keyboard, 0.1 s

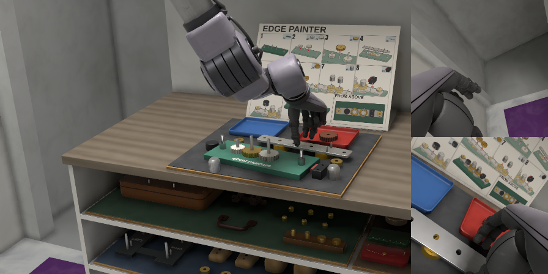R 211 548 1382, 0 100 0, 58 0 81, 44, tips 15 18 124, 23 77 125, 5 77 125, -11 40 65, -27 38 59. L -717 369 1670, 0 100 0, -11 0 -99, 96, tips 15 12 123, 26 -105 124, 5 -106 125, -16 -106 122, -40 -102 103. Base. Camera 599, -2 36 93, 100 7 0

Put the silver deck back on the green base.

R> f5 q1 x8 thumb 0 10 -1 index 0 -5 -1 middle 0 -5 -1 ring 0 0 -2 little 0 0 -2
